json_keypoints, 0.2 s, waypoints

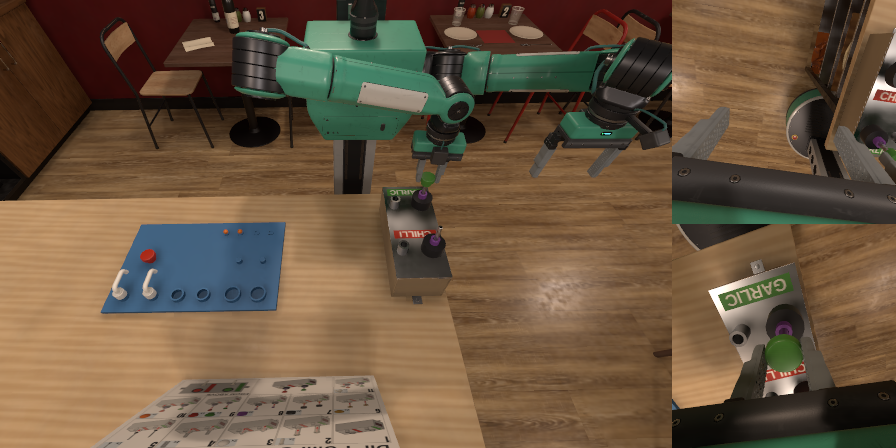R 405 161 208, 0 0 -100, 9 100 0, 35. L 501 401 316, 0 0 -100, 0 -100 0, 110. Base. Camera 987 -64 758, -62 -1 -79, -1 100 -1
{"right": {"points": [405.1, 161.2, 328.0, 403.1, 133.1, 208.1, 407.9, 188.4, 207.9]}, "left": {"points": [500.9, 400.8, 436.2, 500.8, 335.7, 316.2, 500.7, 465.7, 316.2]}, "base": [0.0, 0.0, 0.000]}

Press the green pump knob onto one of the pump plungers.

{"right": {"points": [406.6, 159.9, 341.7, 404.6, 137.8, 221.6, 408.4, 183.5, 221.8]}, "left": {"points": [502.4, 401.6, 436.2, 502.5, 336.6, 316.2, 502.2, 466.6, 316.2]}, "base": [0.0, -0.4, 0.000]}
